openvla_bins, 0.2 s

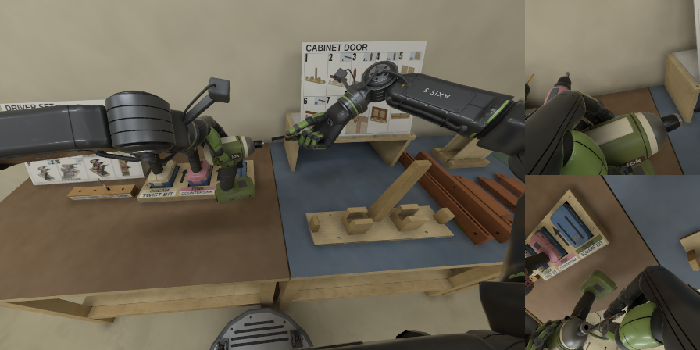R 73 -101 458, -95 26 -17, 3 62 78, 0, tips 16 39 125, 16 54 126, 7 44 67, -10 41 59, -22 41 54. L -84 -57 435, 42 46 78, 29 75 -59, 45, tips 15 -14 124, 21 -75 125, 5 -73 125, -12 -70 121, -27 -82 110. Base. Camera 539, 0 -70 -71

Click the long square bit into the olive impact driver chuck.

123 130 128 129 131 129 0 128 128 128 128 128 128 128 128 128 128 128 128 128 128 128 128 128 128 128 128 128 80 128 128 128 128 128 128 128 128 128 128 128 128 128 128 128 128 128 128
